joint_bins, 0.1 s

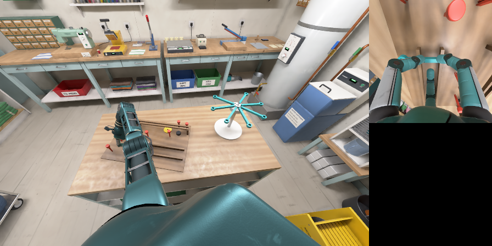R joints 20 57 39 39 -109 75, 610 -126 860, 0 0 -100, 6 -100 0, 30, tips 0 -23 152, 20 12 153, -20 12 152. Torso joints 623. Base. Head -47 49. Camera 83 -57 1515, 44 -48 -76, -73 -68 0

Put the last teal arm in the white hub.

128 128 122 127 133 124 51 128 128 128 128 128 128 128 128 128 128 128 128 128 128 128
